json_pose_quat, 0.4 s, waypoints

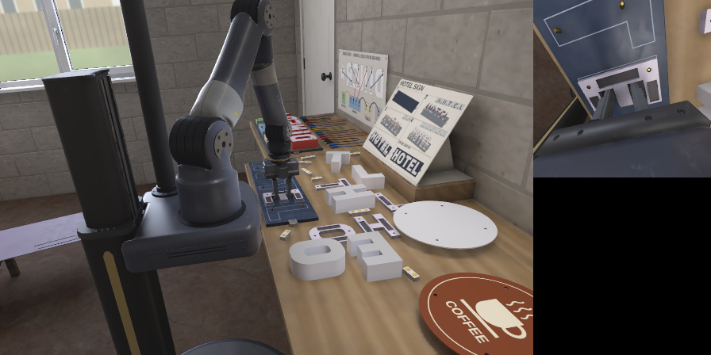R 280 296 25, 0 0 -100, 100 1 0, 32. Base. Camera 114 -775 540, 10 92 -38, 99 -14 -7
{"arm": {"position": [0.280, 0.296, 0.025], "rotation": [0.002, 0.704, 0.710, 0.001], "gripper": 0.032}, "base": [0.000, 0.000, 0.000]}

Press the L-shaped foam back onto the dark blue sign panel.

{"arm": {"position": [0.302, 0.289, 0.054], "rotation": [0.003, 0.704, 0.710, 0.002]}}
